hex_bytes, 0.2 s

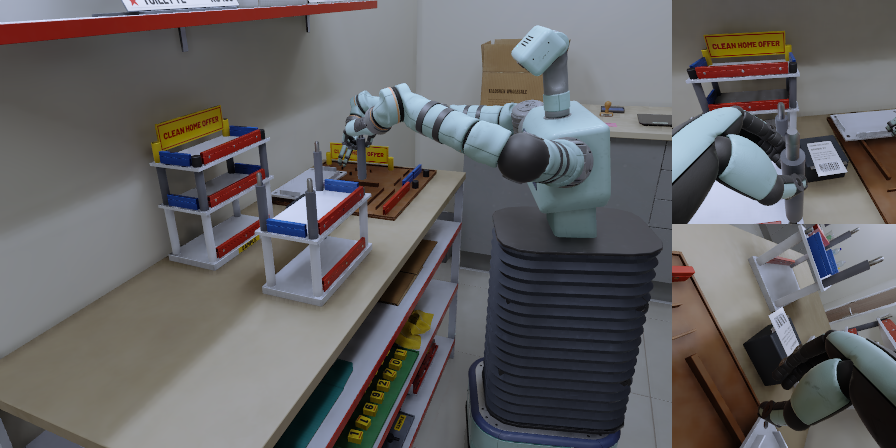R 6 484 1596, -31 95 2, -27 -7 -96, 24, tips 12 21 105, 18 58 105, 3 58 105. L 46 326 1224, 11 74 67, 98 2 -19, 16, tips 12 -24 104, 17 -53 105, 3 -53 105. Base. Camera 1507, -2 40 91, 100 5 0

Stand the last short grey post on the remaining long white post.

800800800800800800B278008008008008008008008008007B680983B800800800FB7800800800800800800800800800800800800
